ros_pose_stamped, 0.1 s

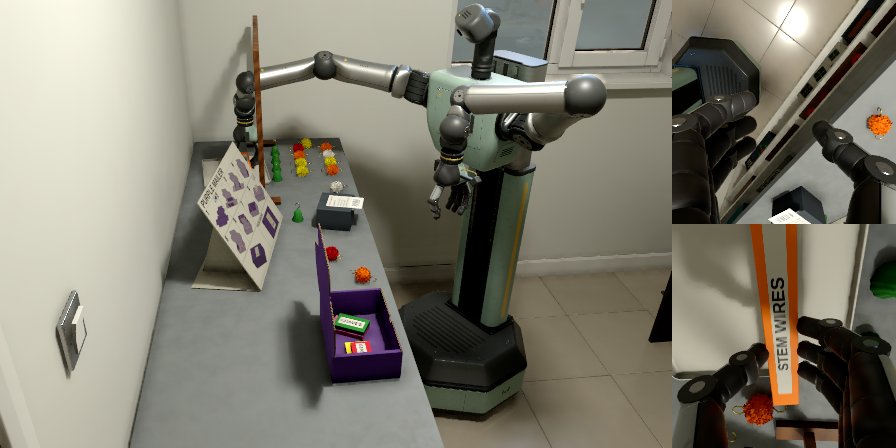R 560 -620 66, 1 0 -100, -92 39 -1, 23, tips 0 -22 145, 23 19 147, 0 19 147, -23 18 147. L 414 239 196, -1 1 -100, 100 0 0, 49, tips 0 34 145, 23 -33 146, 0 -32 146, -23 -32 146. Base. Camera 1548 1245 981, -52 -70 -49, -80 59 1
right_pose: {position: {x: 0.5601, y: -0.6199, z: 0.0662}, orientation: {x: -0.554, y: 0.832, z: -0.003, w: 0.005}}
right_gripper: {position: 0.0232}
right_thumb: {thumb_x: 0.0000, thumb_y: -0.0223, thumb_z: 0.1449}
right_index: {index_x: 0.0230, index_y: 0.0192, index_z: 0.1467}
right_middle: {middle_x: 0.0000, middle_y: 0.0186, middle_z: 0.1466}
right_ring: {ring_x: -0.0230, ring_y: 0.0180, ring_z: 0.1469}
left_pose: {position: {x: 0.4143, y: 0.2390, z: 0.1961}, orientation: {x: -0.706, y: -0.709, z: -0.001, w: 0.005}}
left_gripper: {position: 0.0487}
left_thumb: {thumb_x: 0.0000, thumb_y: 0.0344, thumb_z: 0.1446}
left_index: {index_x: 0.0230, index_y: -0.0325, index_z: 0.1463}
left_middle: {middle_x: 0.0000, middle_y: -0.0320, middle_z: 0.1465}
left_ring: {ring_x: -0.0230, ring_y: -0.0324, ring_z: 0.1465}
base: {forward: 0.0000, left: 0.0000, turn_left: 0.000}

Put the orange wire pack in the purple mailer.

right_pose: {position: {x: 0.5467, y: -0.5932, z: 0.0841}, orientation: {x: -0.554, y: 0.832, z: -0.028, w: 0.026}}
right_gripper: {position: 0.0086}
right_thumb: {thumb_x: 0.0000, thumb_y: -0.0094, thumb_z: 0.1409}
right_index: {index_x: 0.0230, index_y: 0.0121, index_z: 0.1446}
right_middle: {middle_x: 0.0000, middle_y: 0.0126, middle_z: 0.1449}
right_ring: {ring_x: -0.0230, ring_y: 0.0108, ring_z: 0.1450}
left_pose: {position: {x: 0.4121, y: 0.2384, z: 0.1972}, orientation: {x: -0.706, y: -0.709, z: -0.003, w: 0.004}}
left_gripper: {position: 0.0490}
left_thumb: {thumb_x: 0.0000, thumb_y: 0.0348, thumb_z: 0.1449}
left_index: {index_x: 0.0230, index_y: -0.0328, index_z: 0.1463}
left_middle: {middle_x: 0.0000, middle_y: -0.0314, middle_z: 0.1468}
left_ring: {ring_x: -0.0230, ring_y: -0.0322, ring_z: 0.1463}
